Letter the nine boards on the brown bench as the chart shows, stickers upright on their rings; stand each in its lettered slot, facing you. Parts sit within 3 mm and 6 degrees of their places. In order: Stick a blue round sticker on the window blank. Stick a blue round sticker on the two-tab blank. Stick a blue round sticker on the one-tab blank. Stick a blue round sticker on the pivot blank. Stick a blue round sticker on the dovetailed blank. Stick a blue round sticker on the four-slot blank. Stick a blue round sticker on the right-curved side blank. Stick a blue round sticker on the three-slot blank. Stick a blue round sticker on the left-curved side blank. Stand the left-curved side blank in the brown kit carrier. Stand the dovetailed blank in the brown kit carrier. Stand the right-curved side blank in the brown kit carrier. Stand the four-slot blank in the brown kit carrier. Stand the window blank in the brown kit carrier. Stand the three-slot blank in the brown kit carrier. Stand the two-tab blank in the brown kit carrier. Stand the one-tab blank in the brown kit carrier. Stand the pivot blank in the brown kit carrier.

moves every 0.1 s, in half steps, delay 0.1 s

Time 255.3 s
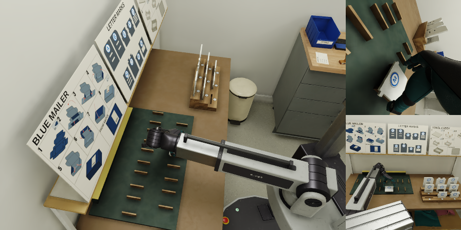C549 R510775440545589492518500598093t515492622i521602619m504603623r488604619l472600599e509727408

R500528500498498499500t500506500i500495501m500494500r500494500l500499500
R500522500t500509500i500493502m500491500r500491500l500496502
R500512500t500505500i500494502m500494500r500495500l500494503
R498506499t500505500m500495500r500495500l500496502
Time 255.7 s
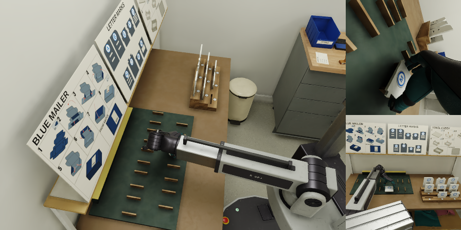C549 R511780440546588492517500599083t515498622i521597621m504596623r488596619l472598600e509731408

Ri500505498m500499500r499500500
Rt500510500i500502499m500498500r500501500l500499501
Rt501516501i501497501m500496501
Rt501514501i501495502m500494501
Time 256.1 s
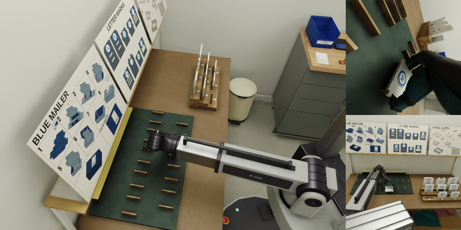C549 R510780440546588492517500599082t515501622i520600620m504597623r488596619l472595602e509732408

Ri501493502m500492501r500499500l500499501
R499502502t501513500i500493502m500492500
Rt501514500m500493500
R501498503501500503500i500495501
R508480514502500508500
